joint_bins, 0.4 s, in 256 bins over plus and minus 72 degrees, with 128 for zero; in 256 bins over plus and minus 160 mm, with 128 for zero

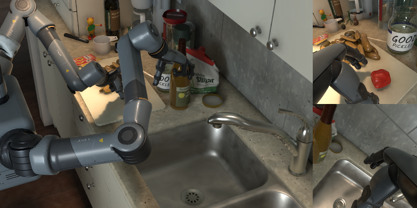R joints 90 52 -53 104 70 -96 66, 603 -58 1183, 0 0 -100, 100 0 0, 96, tips 17 -13 122, 29 106 124, 6 107 125, -13 40 67. L joints -60 143 60 136 61 -81 171, 521 185 991, 47 -17 -87, -33 -95 1, 71, tips 17 -3 124, 28 -91 125, 6 -91 125, -13 -40 66. Torso joints 600. Camera -5 -1255 2075, 33 73 -60, 91 -41 1

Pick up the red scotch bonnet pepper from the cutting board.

128 128 128 128 128 128 128 255 128 128 128 128 128 128 128 128 128 128 128 128 127 132 119 115 133 149 122 191 128 128 128 128 128 128 128 128 128 128 128 129 128
